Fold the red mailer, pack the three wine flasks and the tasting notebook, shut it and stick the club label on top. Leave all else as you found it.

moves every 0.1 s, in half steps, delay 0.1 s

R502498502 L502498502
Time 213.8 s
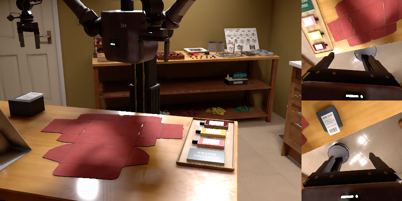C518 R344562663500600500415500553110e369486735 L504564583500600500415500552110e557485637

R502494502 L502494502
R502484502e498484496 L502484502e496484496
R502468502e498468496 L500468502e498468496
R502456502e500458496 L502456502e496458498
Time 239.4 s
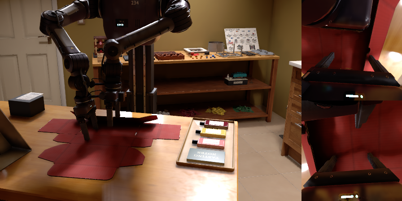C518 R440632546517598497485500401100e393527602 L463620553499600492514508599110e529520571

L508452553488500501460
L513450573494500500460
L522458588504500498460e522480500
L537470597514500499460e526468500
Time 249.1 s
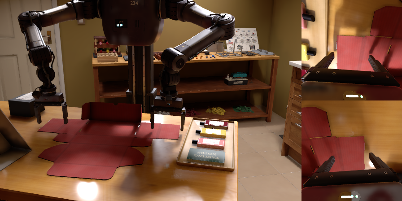C518 R395632568503600500401503515110e362529628 L517632551497600500401497514110e575531587

R508510501 L492510501
R514502501 L486502505
R518502499 L482502505
R518500499 L482502505
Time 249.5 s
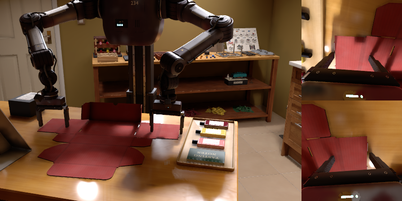C518 R396633568503600500401503515110e363530626 L515633551498600500401498514110e574532586

R514500499
L488500503
R514498499 L488498503
R514492499 L490492503
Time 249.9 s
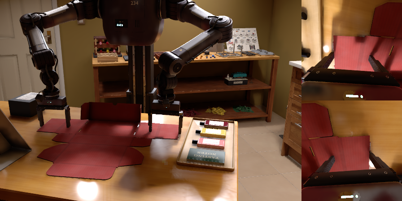C518 R397633568502600500401502515110e364530626 L515633551498600500401498514110e573532586

R514482499 L488484503
R516474499 L484474503
R522462500498498494500 L478460506
R528454498 L471452508501500508500
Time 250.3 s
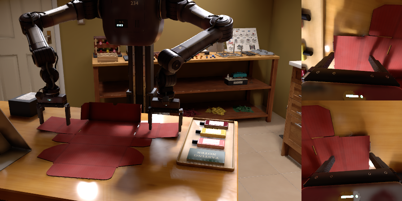C518 R397628568502600500401502515110e363528627 L514628551499600500401499514110e574530586

R528466498 L474464506
R522486500 L480486505
hold
hold
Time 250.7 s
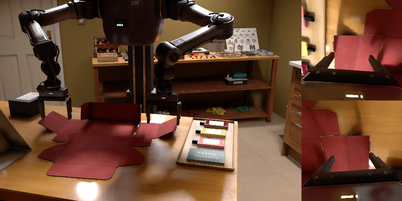C518 R399623568501600500401501515110e362527627 L513624551498600500401498514110e574529585

R528482498499500492500 L472482506
R544464495499498490500 L455462509501502510500
R559458492497498488500e507488486 L441456510
R569466491497498488500e513490479 L433466511501502512500
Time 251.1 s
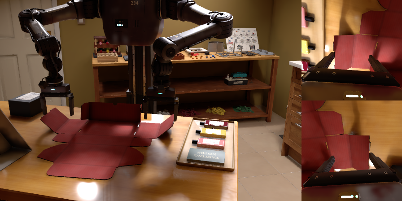C518 R405616567503600499401503515110e363524625 L507617552497600500401497514110e572527583

R577480489 L423480513
R583494488 L417492514e452494473
R583512488 L417512514e446492472
R579528489 L421530513e441508478
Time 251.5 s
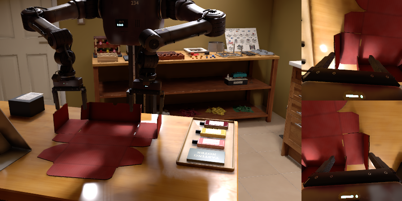C518 R423613564505600499401505515110e370525617 L489613555495600501401495514109e561525577

R569544491 L431544511502500506500e447524486
R555556492 L447556508e454530493
R534566496 L468566506
R518556499498500496460 L485558507500500504460
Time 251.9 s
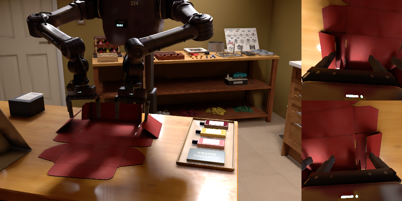C518 R433626562507600499401507514110e378531612 L478626555494600502401493514110e550531575

R490510505498500498460 L516512503500500502460
R459462507498500498460 L542462497500500502460
R429448511 L571446491
R409458516500500500460e449466539 L591458488
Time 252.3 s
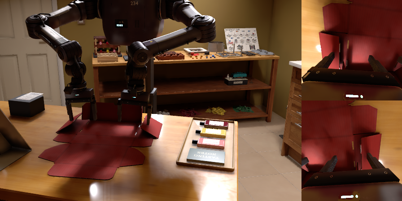C518 R422620564508600498401508515073e372529617 L490620554493600501401492514087e559529577

R401480511502500500470 L598480481500500500460
R406498498 L590498468500500500470
R433512453 L552512437e504492500
R466522411 L506522406e448498472
